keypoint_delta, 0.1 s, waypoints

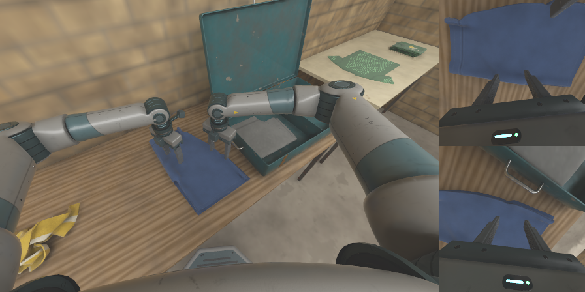R 0 615 442, 1 100 0, 81 -1 -58, 69. L -201 615 419, 0 100 0, 81 0 -58, 71. Base. Head -5 52. Camera 711, 0 79 61, 100 0 0

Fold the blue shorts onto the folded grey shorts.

R483521516506500518492501485 L506521470489499486512501511 B500500500 E497499
